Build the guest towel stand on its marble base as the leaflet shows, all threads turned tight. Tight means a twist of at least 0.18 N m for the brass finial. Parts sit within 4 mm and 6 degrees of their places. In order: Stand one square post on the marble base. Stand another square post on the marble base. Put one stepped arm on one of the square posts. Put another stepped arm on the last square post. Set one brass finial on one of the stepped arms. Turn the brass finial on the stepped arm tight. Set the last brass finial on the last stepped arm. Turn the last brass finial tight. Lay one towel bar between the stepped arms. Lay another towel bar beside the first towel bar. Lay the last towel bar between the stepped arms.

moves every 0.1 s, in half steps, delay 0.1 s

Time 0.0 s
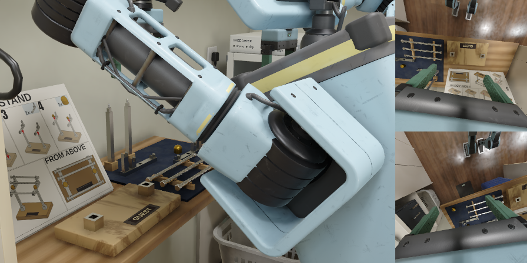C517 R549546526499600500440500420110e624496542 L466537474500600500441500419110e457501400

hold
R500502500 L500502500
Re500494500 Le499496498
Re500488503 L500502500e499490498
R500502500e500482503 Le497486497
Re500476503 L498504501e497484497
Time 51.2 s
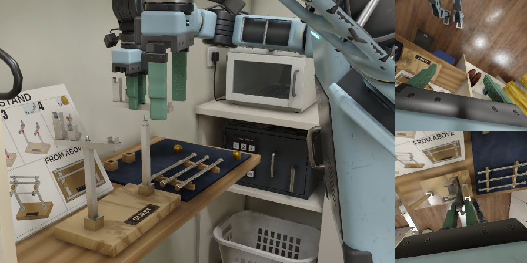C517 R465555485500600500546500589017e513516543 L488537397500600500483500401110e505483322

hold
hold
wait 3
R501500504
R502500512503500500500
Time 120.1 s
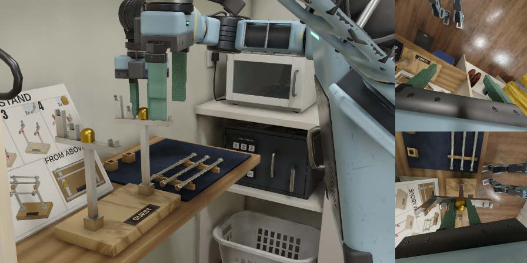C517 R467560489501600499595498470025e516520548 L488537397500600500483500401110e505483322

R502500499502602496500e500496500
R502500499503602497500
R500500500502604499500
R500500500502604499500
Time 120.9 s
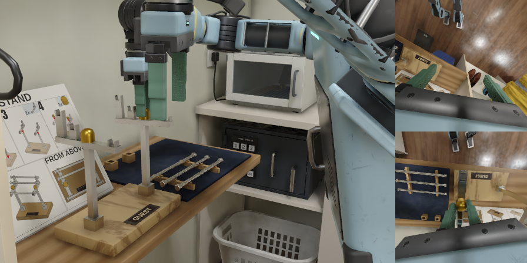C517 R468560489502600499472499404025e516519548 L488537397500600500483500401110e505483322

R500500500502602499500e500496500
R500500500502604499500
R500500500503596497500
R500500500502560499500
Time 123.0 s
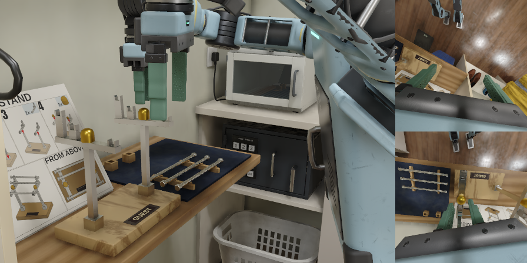C517 R467552489502600499493499400033e516517547 L488537397500600500483500401110e505483322

R500500500497394503500e503480503
R500500500497394503500
R500498503497394503500
R500502500498394501500e500500500
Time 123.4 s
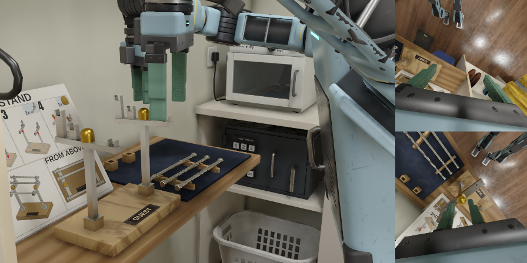C517 R467552489502600499566498425033e516514547 L488537397500600500483500401110e505483322

R500500500498394501500
R500498500497394503500
R500500500497394503500
R500500500497396503500
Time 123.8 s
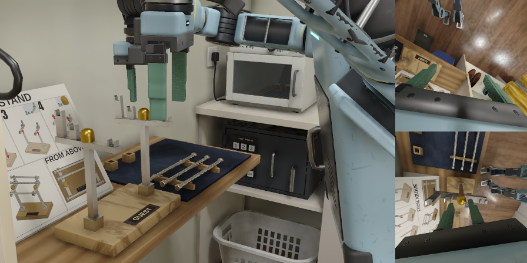C517 R467552489502600498600498496033e516515547 L488537397500600500483500401110e505483322

R500500500498396501500e500498500
R500502500498396501500
R500500500497394503500
R500500500497394503500
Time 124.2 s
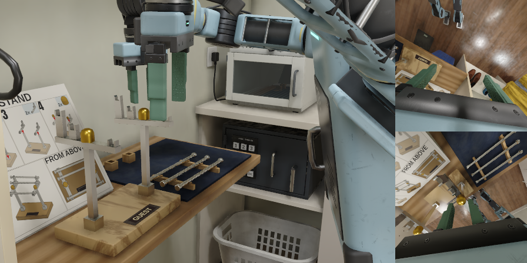C517 R467552489502600499573499568033e516516547 L488537397500600500483500401110e505483322

R500500500497394503500e502500499
R500500500497394503500
R500516500497410503500
R502548499498436501500
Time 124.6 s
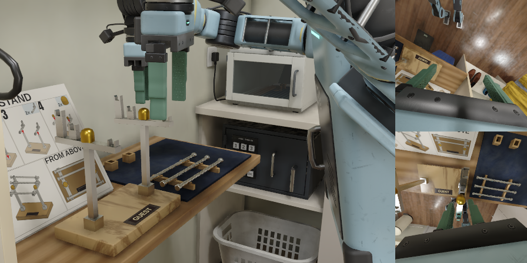C517 R467552489502600499503501600033e516516546 L488537397500600500483500401110e505482322

R502548499498464501500
R500524500500486500500
R500504500
hold
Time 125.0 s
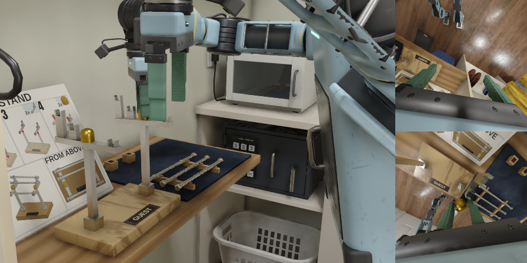C517 R467560489502600498471502596033e516521547 L488537397500600500483500401110e505483322

R500500500500500500467
hold
hold
hold
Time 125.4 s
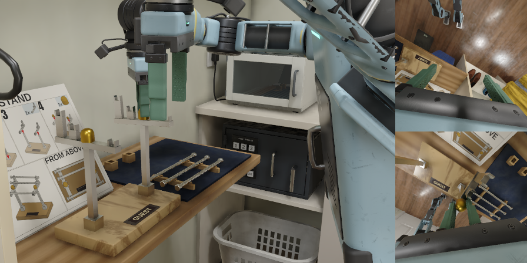C517 R467560489502600499471502596025e516521547 L488537397500600500483500401110e505483322

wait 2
R500502500500544500500
R500502500502586499500e500494503
R500502500503602497500
R500502500503602497500
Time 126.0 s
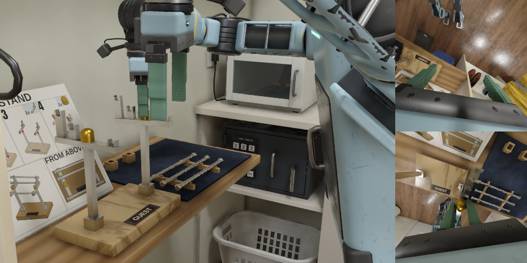C517 R467560489502600498502502600025e516520547 L488537397500600500483500401110e505483322

R500502500503604497500
R500502500503604497500
R500502500503602497500e500496500
R501502502503602497500
